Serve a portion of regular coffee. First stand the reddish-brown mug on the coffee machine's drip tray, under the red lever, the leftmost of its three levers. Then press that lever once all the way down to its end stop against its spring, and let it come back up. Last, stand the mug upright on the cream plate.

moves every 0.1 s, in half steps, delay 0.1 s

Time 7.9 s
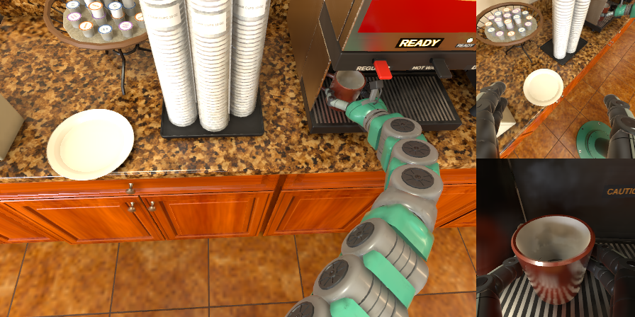C560 R582654394483536592598500518070t500456646i512543646m488542646e561615277 L395589325549572549569501428127t500575645i512426647m488426647e366543228

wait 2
R500502500t500515498i500488499m500488499
Rt500501500i500500501m500500501
Rt500499500i500501500m500501500
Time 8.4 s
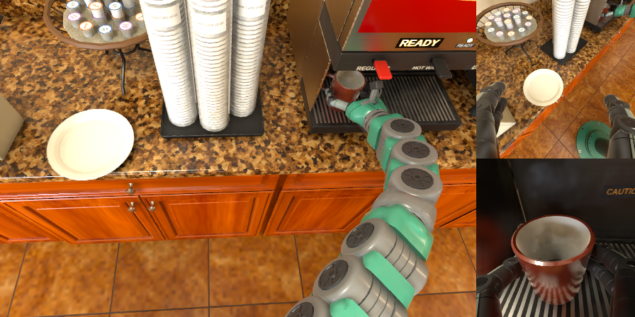C560 R582654394483536592598500518071t500455645i512543646m488543646e561615277 L395589325549572549569501428127t500575645i512426647m488426647e366543228

Rt500499500i500501500m500501500
Rt500499500i500502500m500502500
Rt500498500i500502500m500502500
Rt500492500i500508500m500509500
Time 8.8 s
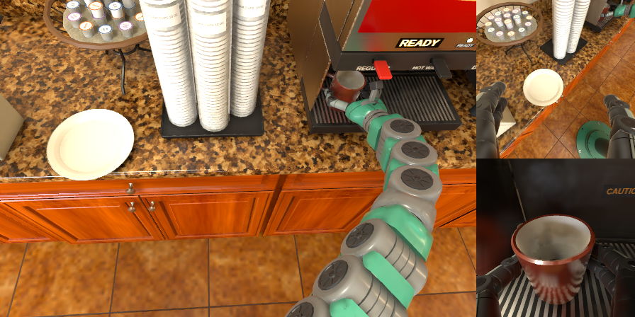C560 R582654394483536592598500518075t500453645i512545647m488545647e561615277 L395589325549572549569501428127t500575645i512426647m488426647e366543228

Rt500491500i500509500m500509500
Rt500494500
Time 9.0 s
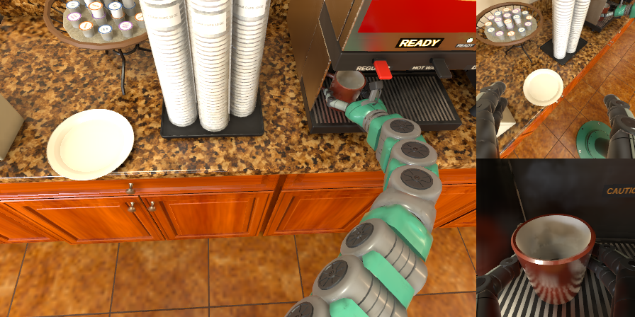C560 R582654394483536592598500518080t500450646i512548647m488548647e561615277 L395589325549572549569501428127t500575645i512426647m488426647e366543228

Ri500503500
hold
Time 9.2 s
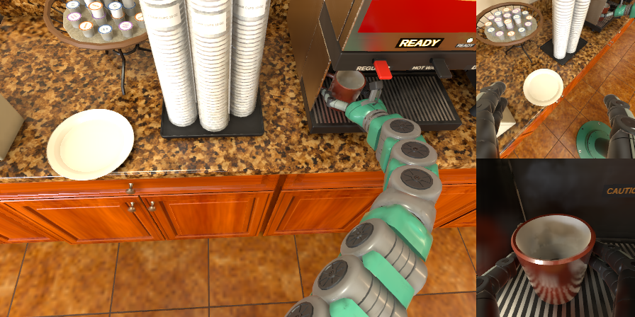C560 R582654394483536592598500518091t500445646i512554647m488553647e561615277 L395589325549572549569501428127t500575645i512426647m488426647e366543228

hold
R503500493
R503500480
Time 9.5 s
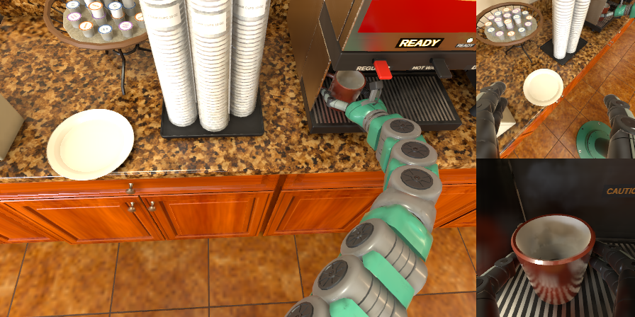C560 R582654394483536592598500518092t500445646i512554647m488554647e561615277 L395589325549572549569501428127t500575645i512426647m488426647e366543228

R509498457
R512498430
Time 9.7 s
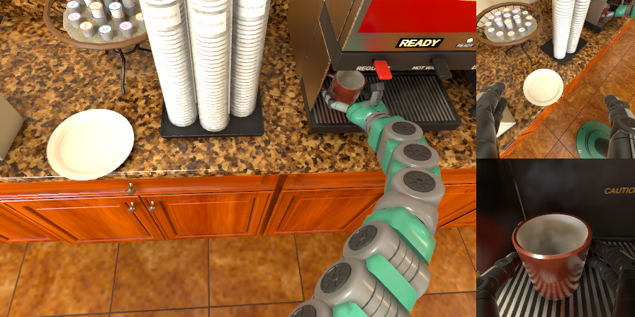C560 R583654392484535592598500518092t500445646i512554647m488554647e562614275 L395589325549572549569501428127t500575645i512426647m488426647e366543228

R520494410
R518496404
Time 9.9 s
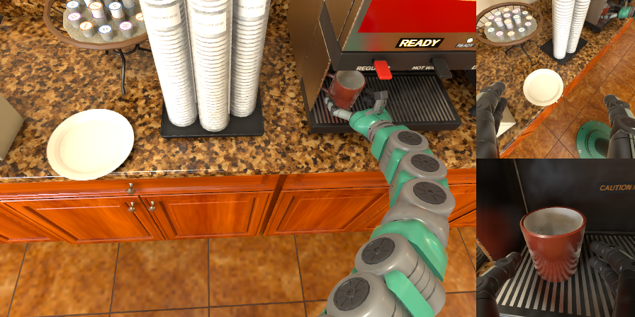C560 R584654384484535592598500517092t500445646i512554647m488554647e565611268 L395589325549572549569501428127t500575645i512426647m488426647e366543228

R515488404497498500500
R511474409494498499500
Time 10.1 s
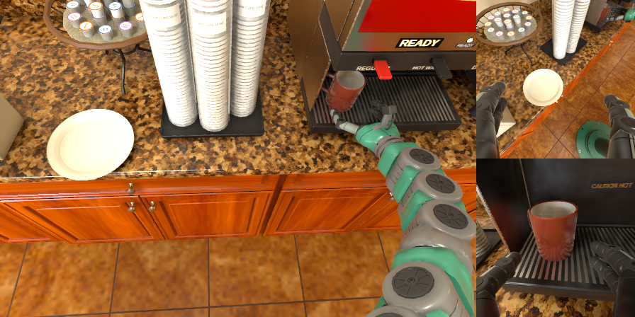C560 R585654374484535592599500517092t500445646i512554647m488554647e570607257 L395589325549572549569501428127t500575645i512426647m488426647e366543228

R503454422489498498500
R492434440484498499500
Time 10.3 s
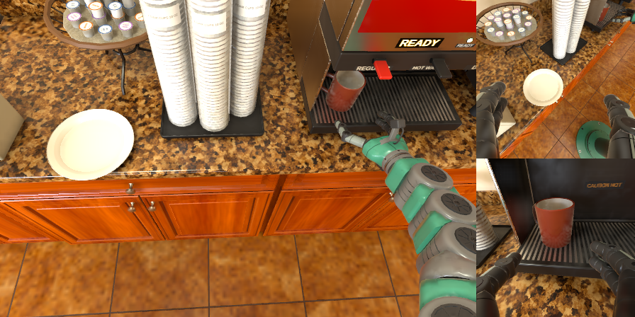C560 R586651364484536592599500517092t500445646i512554647m488554647e574602246 L395589325549572548569501428127t500575645i512426647m488426647e366543228

R480416458482498498500
R474408477478498496500
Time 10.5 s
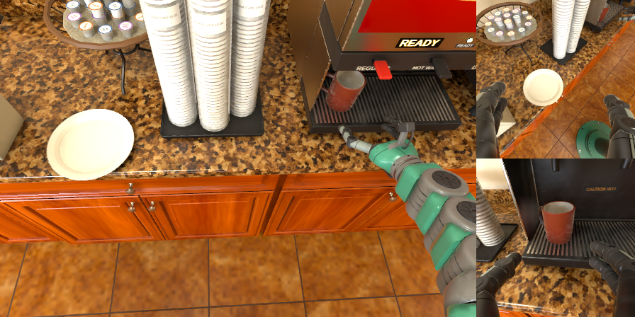C560 R585644357485540590599500517092t500445646i512554647m488554647e575592239 L395589325549572549569501428127t500575645i512426647m488426647e366543228

R469402488478498496500
R467402491478500496500
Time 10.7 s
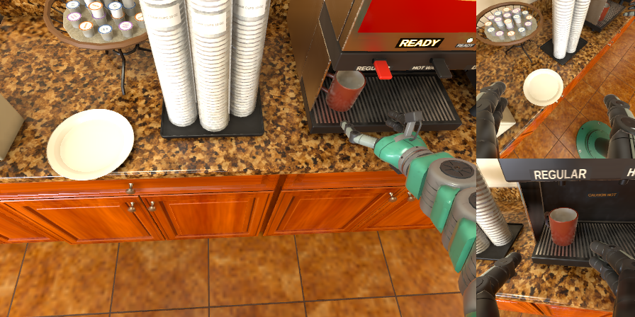C560 R582634354485547587598500517092t500445646i512554647m488554647e571579238 L395589325549572549569501428127t500575645i512426647m488426647e366543228

R464402491479500498500
R465400493479498498500
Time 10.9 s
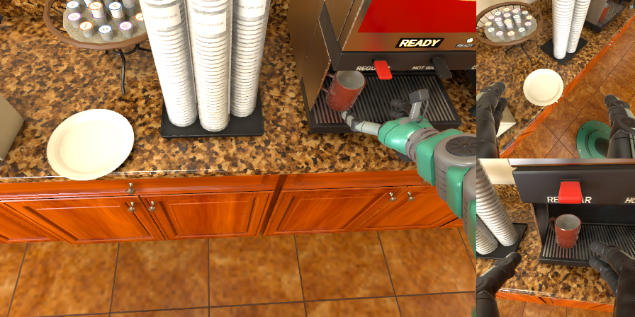C560 R578623353486554583599500517092t500445646i512554647m488554647e563568240 L395589325549572549569501428127t500575645i512426647m488426647e366543228

R467408499480498497500
R474426511486500498500
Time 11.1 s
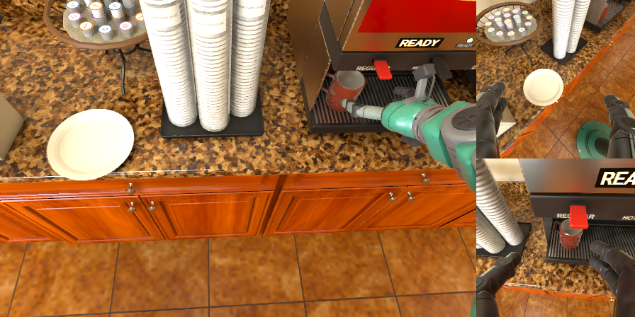C560 R574612352486561578598500517092t500445646i512554647m488554647e556561241 L395589325549572549569501428127t500575645i512426647m488426647e366543228

R480448527490500500500
R485470548494498499500
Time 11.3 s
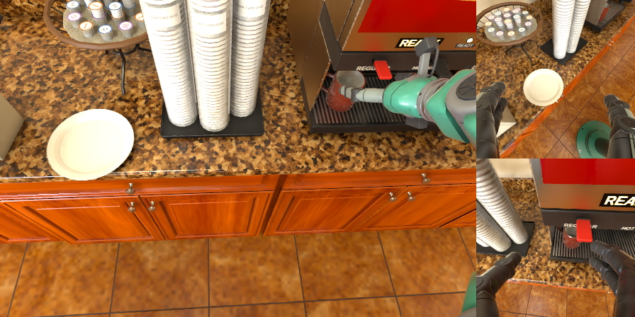C560 R571604353487566574599500517092t500445646i512554647m488554647e552557244 L395589325549572549569501428127t500575645i512426647m488426647e366543228

R492486557
R496500549500500500500
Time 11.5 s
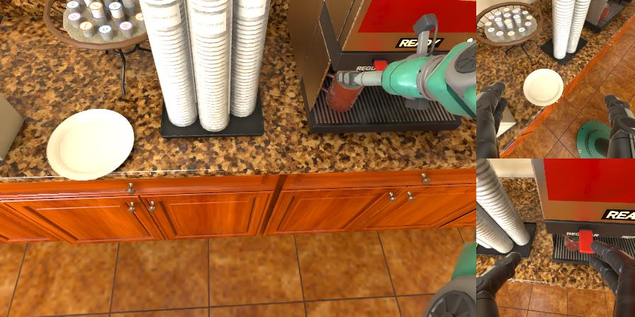C560 R569601357487568572598500518092t500445646i512554647m488554647e551558250 L395589325549572549569501428127t500575645i512426647m488426647e366543228

R499500530
R502502513
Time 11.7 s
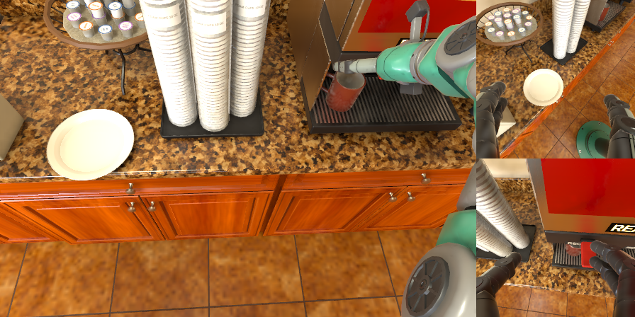C560 R568600363487569571598500518092t500445646i512554647m488554647e552562256 L395589325549572549569501428127t500575645i512426647m488426647e366543228

R502500503
hold
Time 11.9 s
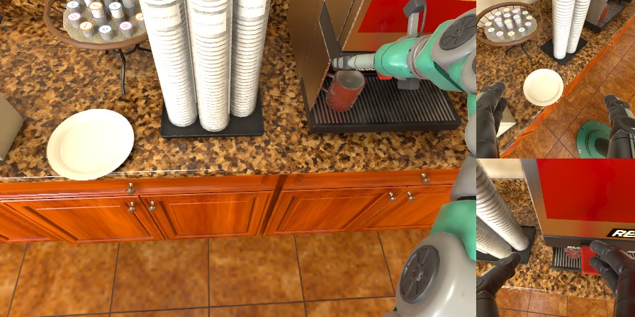C560 R569601365487569571598500518092t500445646i512554647m488554647e552563258 L395589325549572549569501428127t500575645i512426647m488426647e366543228

hold
R498508501
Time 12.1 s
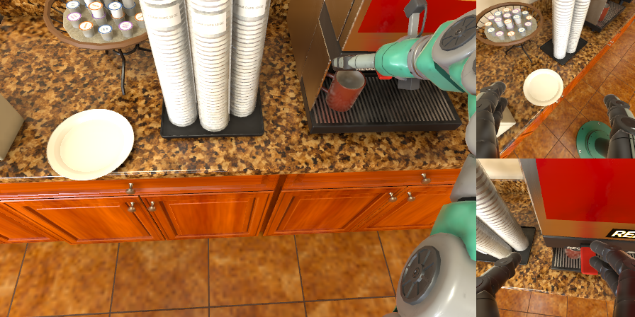C560 R569601365487569572598500518092t500445646i512554647m488554647e552563258 L395589325549572549569501428127t500575645i512426647m488426647e366543228

R498518504
R498526504
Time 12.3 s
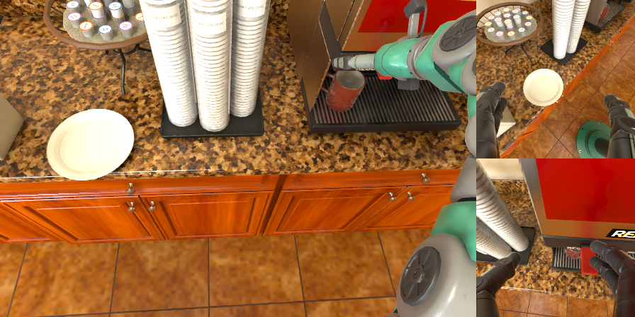C560 R569601365487568572598500518092t500445646i512554647m488554647e552563257 L395589325549572549569501428127t500575645i512426647m488426647e366543228

R498532504
R497532502
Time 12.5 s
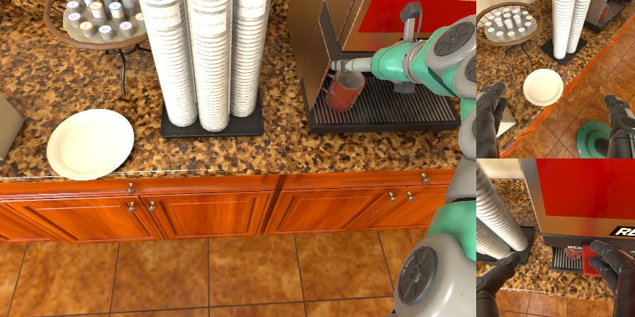C560 R568604365487568572598500518092t500445646i512554647m488554647e552564258 L395589325549572549569501428127t500575645i512426647m488426647e366543228

R500532503
R500530503
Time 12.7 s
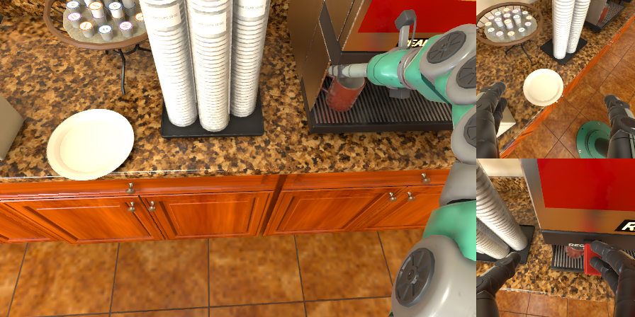C560 R568607366488568572598499518093t500445646i512554647m488555646e551564257 L395589325549572549569501428127t500575645i512426647m488426647e366543228

R500528503m500499500
R500522503
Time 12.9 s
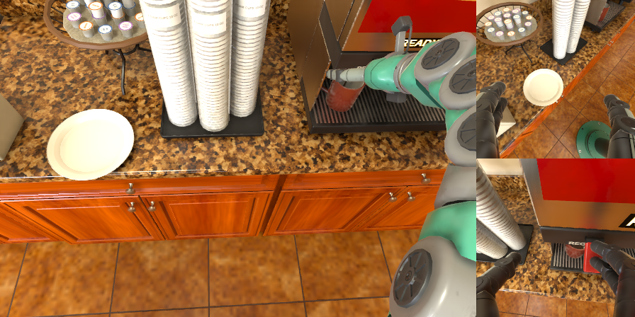C560 R568609366488568572598499517093t500445646i512554647m488555646e551564257 L395589325549572549569501428127t500575645i512426647m488426647e366543228

hold
Rm500498502
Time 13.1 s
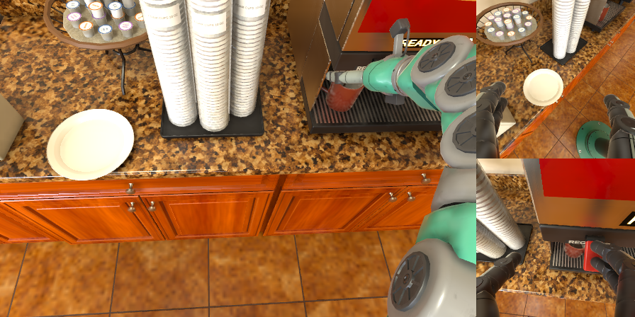C560 R568610365489568573598497517093t500445646i512554647m488555645e550564257 L395589325549572549569501428127t500575645i512426647m488426647e366543228

hold
hold
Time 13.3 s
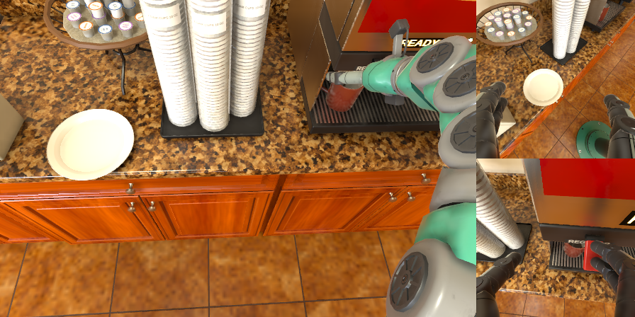C560 R568610365490568572598497517093t500445646i512554647m488555645e550564257 L395589325549572549569501428127t500575645i512426647m488426647e366543228

R499516506
Rm500498503
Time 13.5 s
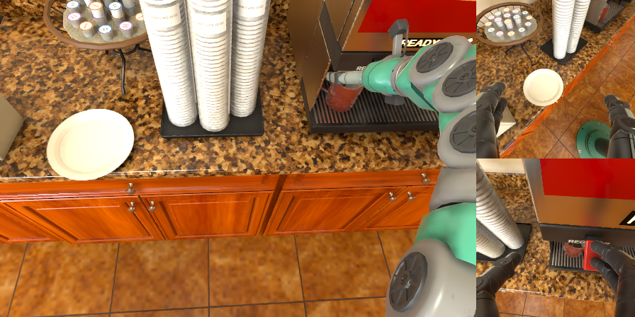C560 R568610365490568572599496517093t500445646i512554647m488555645e550564257 L395589325549572549569501428127t500575645i512426647m488426647e366543228

hold
R499516506499498508500m500497503
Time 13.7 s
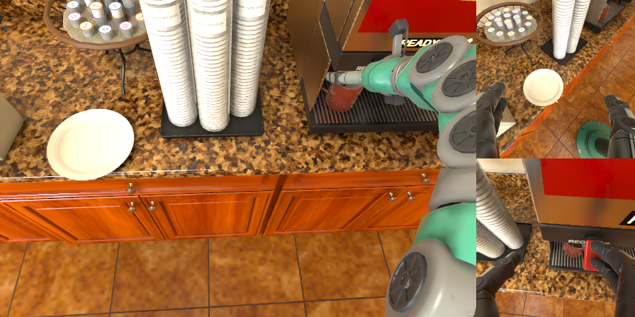C560 R568610365490568572599496517093t500445646i512554647m488555646e550564257 L395589325549572549569501428127t500575645i512426647m488426647e366543228

hold
hold
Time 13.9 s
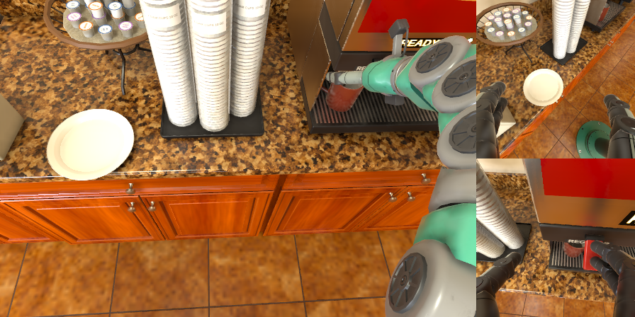C560 R568610365490568573599496517093t500445646i512554647m488555647e550563256 L395588325549572549569501428127t500575645i512426647m488426647e366543228

R499504506
R499492506
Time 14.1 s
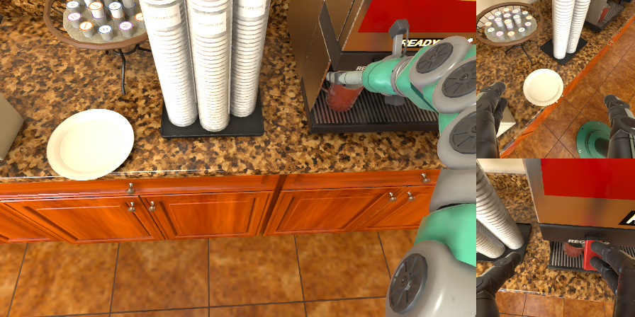C560 R568610365490568573599496517093t500445646i512554647m488555647e550563256 L395588325549572549569501428127t500575645i512426647m488426647e366543228

R500476503m500497501
R499466496m500497500
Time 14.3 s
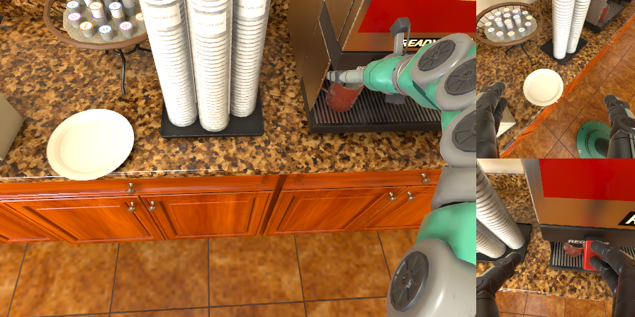C560 R568609365490568572599498517093t500445646i512554647m488555648e550564257 L395589325549572549569501428127t500575645i512426647m488426647e366543228

R501474480
R502486462
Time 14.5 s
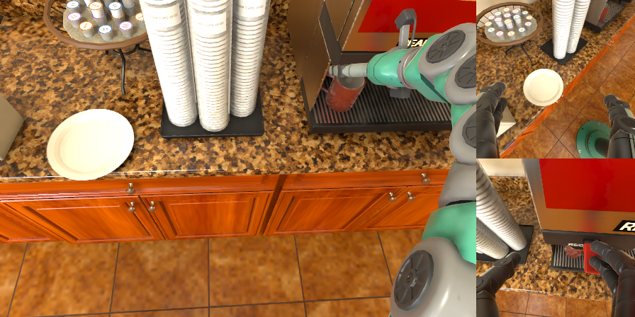C560 R568605365488568572599499517092t500445646i512554647m488554648e551563257 L395589325549572549569501428127t500575645i512426647m488426647e366543228

R504496446501498502500m500501499
R508506443504500502500m500502499
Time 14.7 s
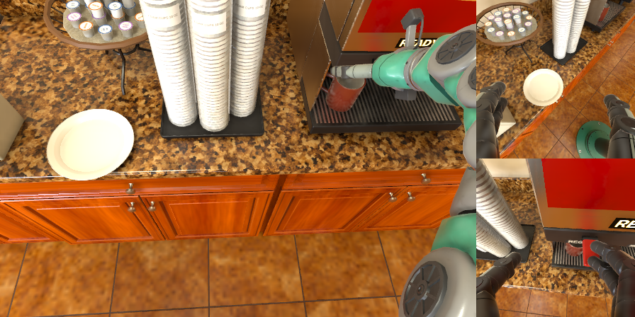C560 R568603361488568572598500517091t500445646i512554647m488552648e551560253 L395589325549572549569501428127t500575645i512426647m488426647e366543228

R518530460507500503500
R527550483514500502500
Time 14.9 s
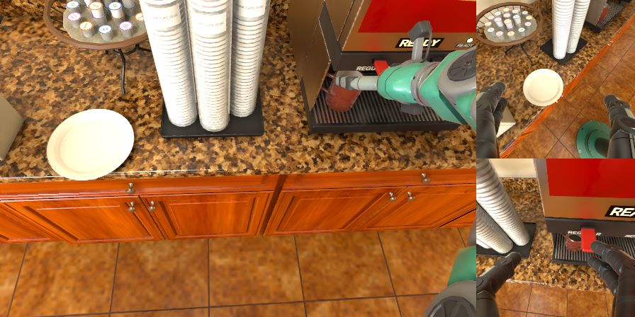C560 R569604354487567573598500517092t500444646i512554647m488553647e551557246 L395589325549572549569501428127t500575645i512426647m488426647e366543228

R536574499517498503500
R542592507521500502500
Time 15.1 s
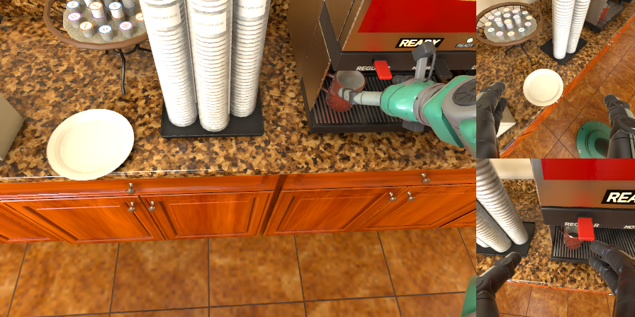C560 R572609352486562577598500517092t500444646i512554647m488554647e554559242 L395589325549572549569501428127t500575645i512426647m488426647e366543228

R545596512525500504500
R542600514523500505500
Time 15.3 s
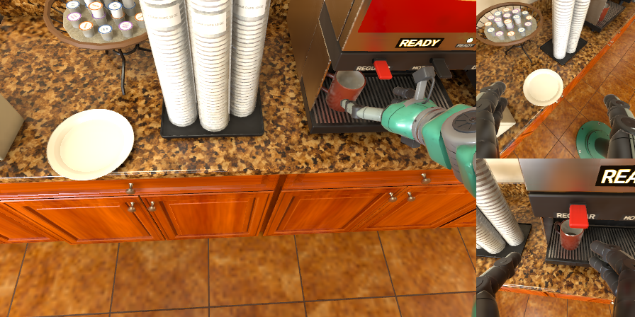C560 R577619353485556582598500518092t500444646i512554647m488554647e561566240 L395589325549572549569501428127t500575645i512426647m488426647e366543228

R541598520522502504500
R535594529521502502500
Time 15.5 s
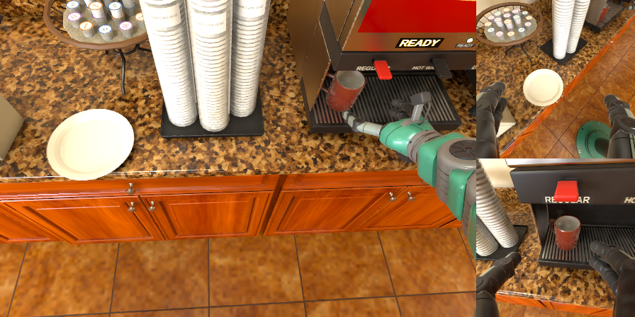C560 R581630355483548586598501519092t500444646i512554647m488554647e570576239 L395589325549572549569501428127t500575645i512426647m488426647e366543228

R522582545517502503500
R512570558511502502500e499580557
